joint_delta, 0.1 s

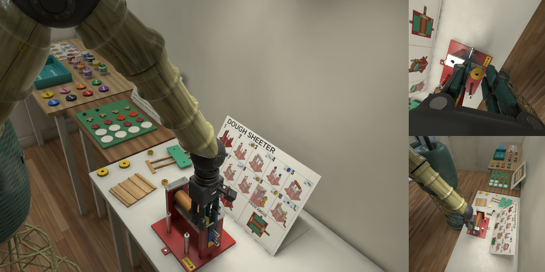R joints 148 17 -2 120 -29 -30 85, 628 -328 192, 0 0 -100, -94 -33 0, 33. Torso joints 716. Base. Camera 342 -882 913, 36 73 -58, 91 -42 3

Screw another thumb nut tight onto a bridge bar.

R502500500500501498499500 B500500500
